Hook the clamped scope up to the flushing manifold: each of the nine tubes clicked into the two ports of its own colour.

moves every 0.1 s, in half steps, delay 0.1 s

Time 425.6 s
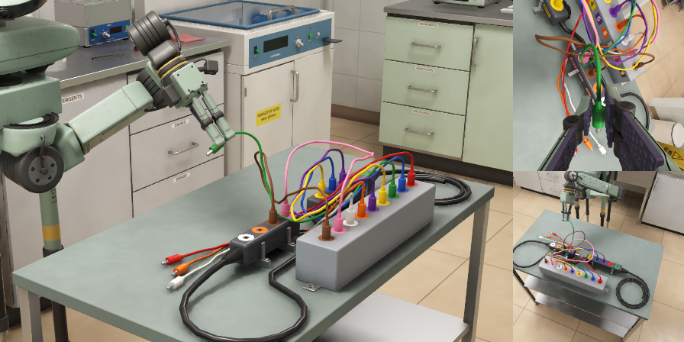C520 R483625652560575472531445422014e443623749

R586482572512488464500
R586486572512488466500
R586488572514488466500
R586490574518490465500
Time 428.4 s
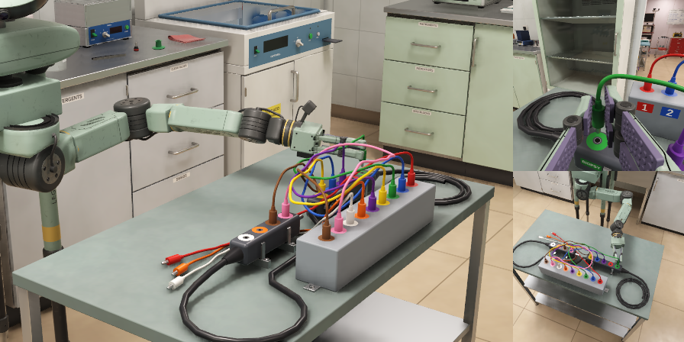C520 R558652714596512474474499403014e422653777

R502510500500500502500
R502520502
R502522502500500502500
R500520500
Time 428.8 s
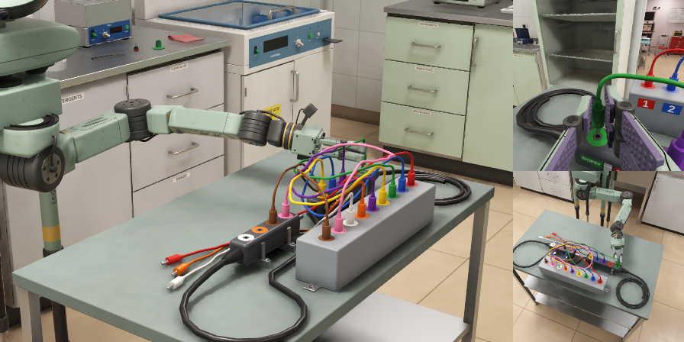C520 R558654714596513474474499403014e422654777

R500522500500500502500
R502528500
R504534499501500504500
R504542499501498508500
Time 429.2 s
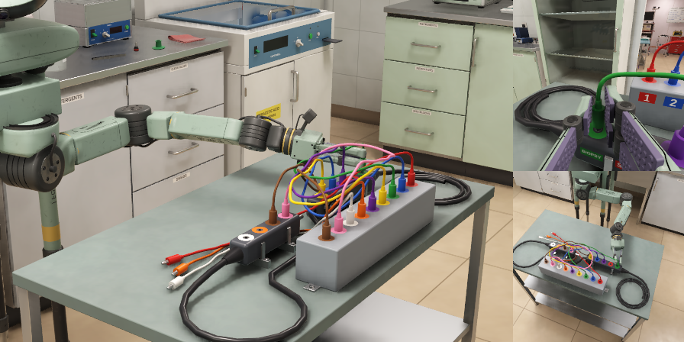C520 R558657714596513474474499403014e422657777

R506548499501498510500e504494498
R506556499502500512500e504488499
R506554499e504490498
Re504492498
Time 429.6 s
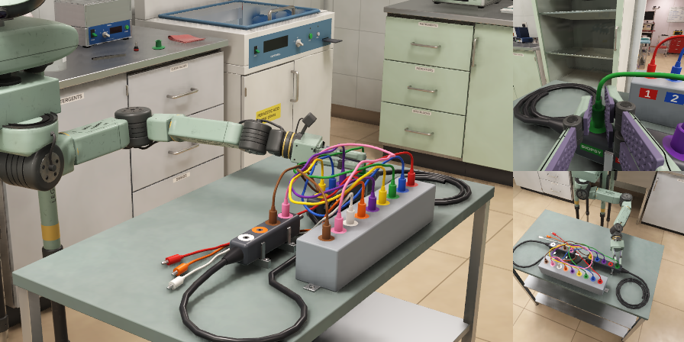C520 R558659714596512474474500403014e423659777

hold
hold
R504522501501498508500
R502498502500498502500
R502494502e500500500
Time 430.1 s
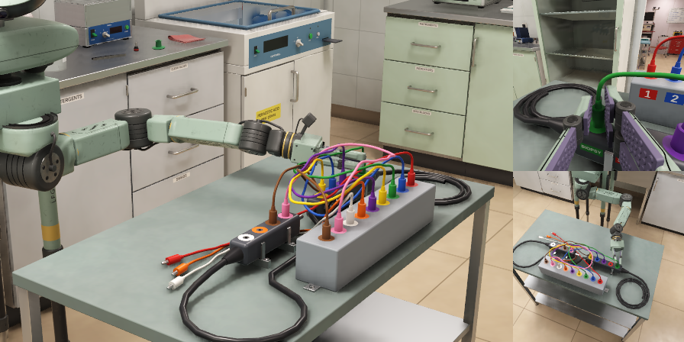C520 R558659714596512474474499403014e423660777

R502492500500500500512
hold
hold
R500500500
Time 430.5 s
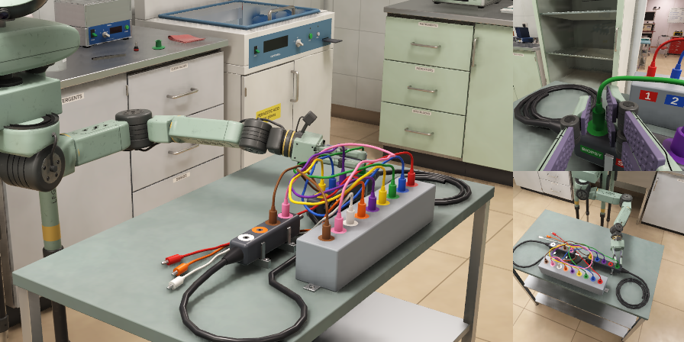C520 R558658714596513474474499403022e422660777

hold
hold
hold
R482498504
R465490508500498500500
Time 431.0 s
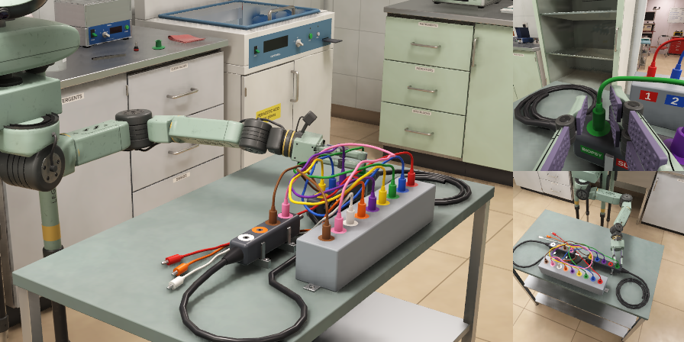C520 R558658714596512475474499403026e423660777

R451458512494488503500e470482518
R447426509487480508500
R442408503483474510500
R441412499481470510500e498448498
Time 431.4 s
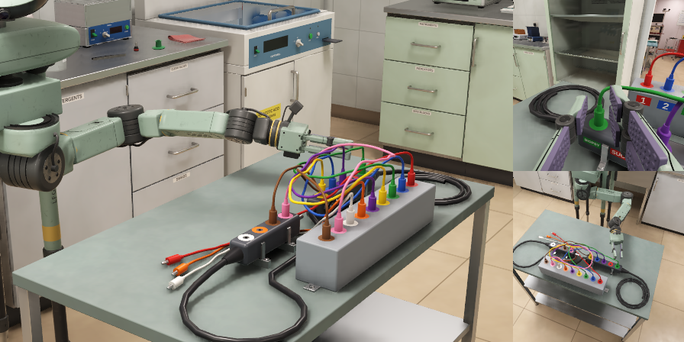C520 R549649716597514482482494402026e417657780

R440416489477470511500e505438491
R443422481475472513500
R448434470476476515500
R448440458474478515500
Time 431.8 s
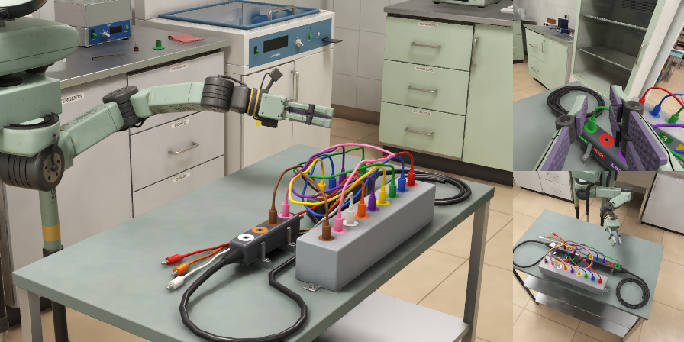C520 R536632715598520499504478402026e417645779

R447448444470482518500
R448456436470486520500e533440462
R451468428471492524500
R449472416471498526500
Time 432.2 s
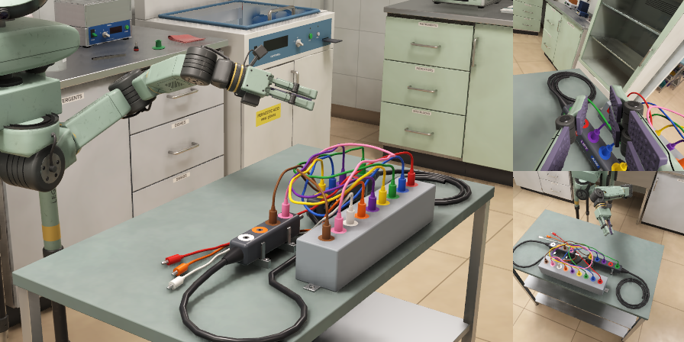C520 R525621705594533507520461410026e423633772

R449482412473504526500
R448486410475510527500
R446490410479514529500
R442492407482516531500
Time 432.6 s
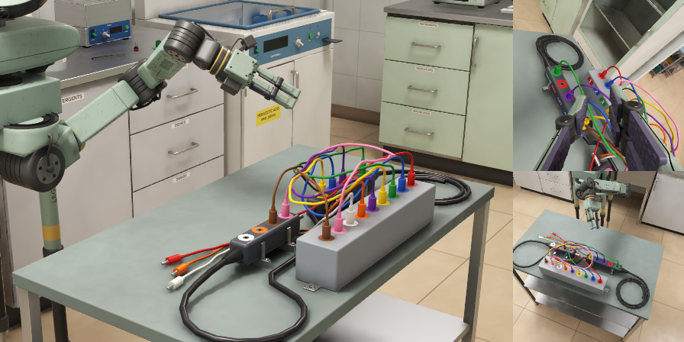C520 R514616687586551496527448419026e431626763

R440496409486518530500
R438498411488518532500
R435498413490518534500
R431500414494518533500
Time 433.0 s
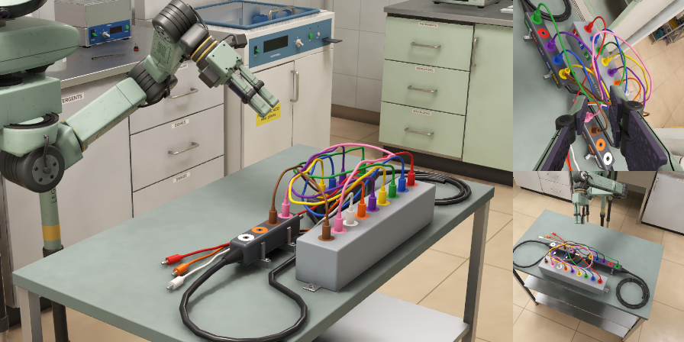C520 R500615667570568480530446421026e438621753

R429504416498516534500
R427510416501514536500
R426518423503510536500
R426524427505506538500
